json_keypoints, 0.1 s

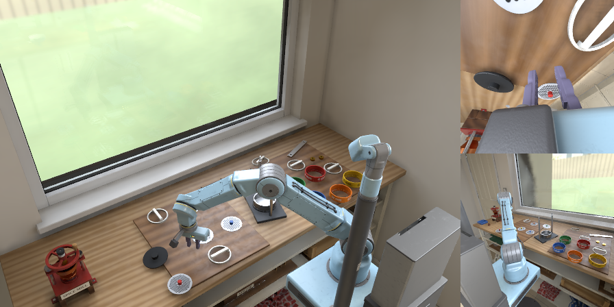R 455 477 79, -1 -1 -100, -81 -59 1, 26. Base. Camera -531 966 1241, 68 -47 -56, -57 -82 -1
{"arm": {"points": [456.2, 478.5, 199.1, 473.7, 490.9, 78.8, 436.7, 463.7, 79.4]}, "base": [0.0, 0.0, 0.000]}

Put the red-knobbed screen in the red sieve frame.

{"arm": {"points": [424.1, 518.4, 196.1, 442.5, 530.9, 75.9, 404.3, 505.4, 76.2]}}
